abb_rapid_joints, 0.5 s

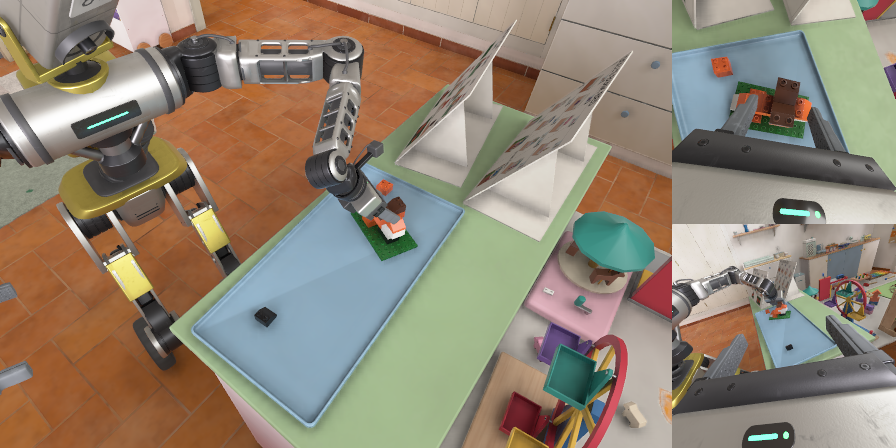R joints 45 48 -5 89 -53 89 -50, 456 -239 343, 11 98 -17, 99 -10 3, 110. L joints 89 57 -100 108 -127 104 124, 459 382 111, 18 62 -76, 96 -27 0, 70. Torso joints 315. Base. Camera 856 -93 774, -49 42 -76, 65 76 0
T_ROB_R: MoveAbsJ [45.0,48.1,-5.5,89.0,-52.9,88.7,-50.4], vmax, fine, tool0;
T_ROB_R: g_MoveTo 110.0;
T_ROB_L: MoveAbsJ [88.8,57.0,-99.7,107.8,-126.9,103.6,124.5], vmax, fine, tool0;
T_ROB_L: g_MoveTo 70.2;
Set_torso [315.2];
Set_base [0.0,0.0,0.0];

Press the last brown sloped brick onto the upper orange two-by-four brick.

T_ROB_R: MoveAbsJ [44.8,48.1,-5.4,89.1,-52.9,88.6,-50.6], vmax, fine, tool0;
T_ROB_L: MoveAbsJ [92.6,57.2,-97.2,111.9,-122.9,109.5,124.9], vmax, fine, tool0;
Set_torso [316.2];
